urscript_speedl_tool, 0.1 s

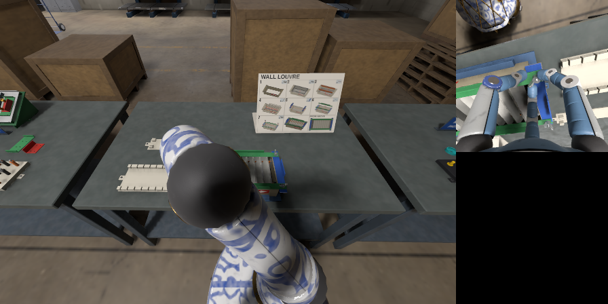R -136 602 357, -1 100 0, -71 -1 70, 21, tips 0 -18 147, 16 9 147, -16 10 147. Base. Head 0 49. Camera 1544, 0 75 66, 100 0 0

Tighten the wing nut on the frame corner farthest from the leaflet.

speedl(in_tool([-0.003, 0.007, -0.049, -0.01, 0.00, -0.21]), a=5)
rq_move(215)
set_thumb([0.000, 0.000, 0.000])
set_index([0.000, 0.000, 0.000])
set_middle([0.000, 0.000, 0.000])
set_base([0.000, 0.000, 0.00])
set_head([0.00, 0.00])
